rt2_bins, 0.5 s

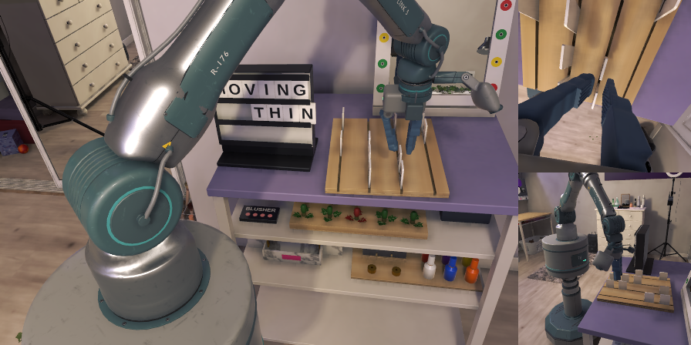R 638 -160 86, 6 4 -100, 44 -90 -1, 18. Camera -179 -437 638, 60 54 -58, 61 -79 -11

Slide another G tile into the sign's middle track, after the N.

0 127 129 122 128 128 128 204
